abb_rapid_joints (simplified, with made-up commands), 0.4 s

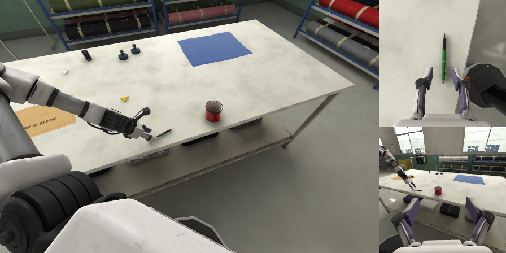R joints 161 73 105 24 -52 63, 513 -364 338, 41 91 -7, 91 -41 2, 96. L joints 135 67 131 28 21 62, 425 369 43, 44 -28 -85, -54 -84 0, 44. Torso joints 718. Camera 120 30 671, 54 24 -81, 41 -91 0
T_ROB_R: MoveAbsJ [160.6,73.4,104.5,24.4,-52.4,62.6], v10, fine, tool0;
T_ROB_R: g_MoveTo 96.0;
T_ROB_L: MoveAbsJ [135.3,67.4,130.6,28.2,20.6,61.9], v10, fine, tool0;
T_ROB_L: g_MoveTo 44.2;
Set_torso [717.8];

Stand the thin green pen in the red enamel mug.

T_ROB_R: MoveAbsJ [160.8,73.6,104.6,24.1,-52.4,62.8], v10, fine, tool0;
T_ROB_L: MoveAbsJ [128.2,61.8,128.9,4.9,19.5,86.8], v300, fine, tool0;
T_ROB_L: g_MoveTo 27.6;
